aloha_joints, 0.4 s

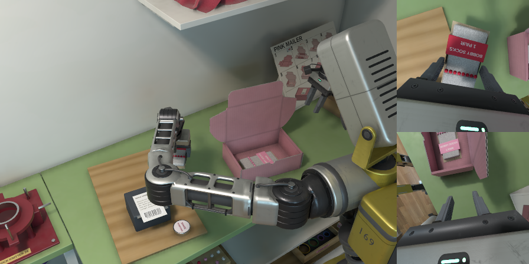R joints 92 43 -88 73 -74 84 -60, 539 -217 188, 0 31 -95, 100 0 0, 44. L joints 86 56 -90 82 -91 67 -2, 559 322 133, 29 -15 -95, -47 -89 -1, 83. Torso joints 407. Base. Camera -439 636 1060, 72 -29 -63, -39 -92 -2
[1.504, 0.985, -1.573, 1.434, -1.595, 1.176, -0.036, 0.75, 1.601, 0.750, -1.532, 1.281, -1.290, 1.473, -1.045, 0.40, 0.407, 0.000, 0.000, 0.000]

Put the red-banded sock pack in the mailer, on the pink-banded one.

[1.507, 0.971, -1.588, 1.647, -1.505, 1.188, -0.331, 0.66, 1.600, 0.750, -1.532, 1.280, -1.291, 1.472, -1.046, 0.40, 0.407, 0.000, 0.000, 0.000]
